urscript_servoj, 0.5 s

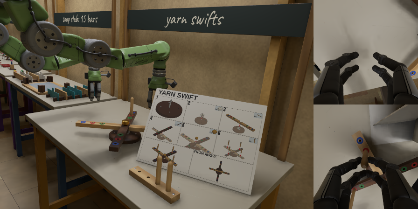R joints -7 25 39 34 138 121 -61, 623 -128 153, 0 0 -100, -89 -45 0, 9, tips 18 -14 145, 18 11 146, -18 5 145, -18 -4 145. L joints 7 -21 60 68 129 135 -156, 454 245 125, -1 0 -100, -14 -99 0, 34, tips 18 25 147, 18 -25 146, -18 -25 147, -18 25 146. Torso joints 827. Base. Camera 43 -1011 470, 53 81 -27, 85 -53 7
servoj([-0.1288, 0.4278, 0.6873, 0.5983, 2.4123, 2.1159, -1.0688]) # right
rq_move(238) # right
set_thumb([0.018, -0.014, 0.145]) # right
set_index([0.018, 0.011, 0.146]) # right
set_middle([-0.018, 0.005, 0.145]) # right
set_ring([-0.018, -0.004, 0.145]) # right
servoj([0.1273, -0.3701, 1.0396, 1.1870, 2.2565, 2.3637, -2.7267]) # left
rq_move(186) # left
set_thumb([0.018, 0.025, 0.147]) # left
set_index([0.018, -0.025, 0.146]) # left
set_middle([-0.018, -0.025, 0.147]) # left
set_ring([-0.018, 0.025, 0.146]) # left
set_torso([0.827])
set_base([0.000, 0.000, 0.0000])

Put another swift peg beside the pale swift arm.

servoj([-0.1183, 0.4511, 0.6429, 0.5878, 2.4480, 2.0809, -1.0578]) # right
rq_move(255) # right
set_thumb([0.018, 0.015, 0.129]) # right
set_index([0.018, -0.029, 0.119]) # right
set_middle([-0.018, -0.032, 0.117]) # right
set_ring([-0.018, 0.033, 0.116]) # right
rq_move(187) # left
set_index([0.018, -0.026, 0.146]) # left
set_ring([-0.018, 0.026, 0.146]) # left
set_base([0.000, 0.000, 0.0001])
